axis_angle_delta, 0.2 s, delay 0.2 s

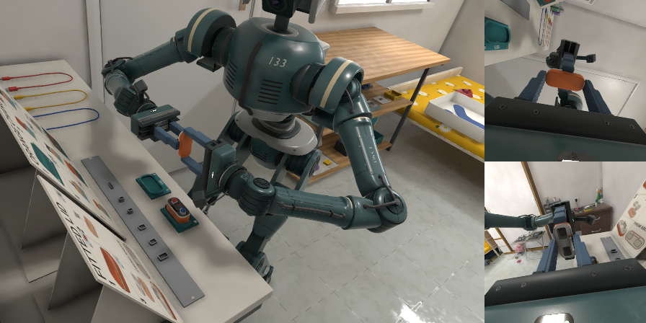R 405 9 941, 14 99 0, 99 -14 -1, 29. L 409 33 941, -13 -99 -1, 1 -1 100, 67. Base. Camera 959 471 1429, -72 -38 -58, -57 80 17

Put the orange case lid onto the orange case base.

right position: 0.0 0.0 0.0; gripper: 4.5
left position: 0.0 0.0 0.0; gripper: 5.7
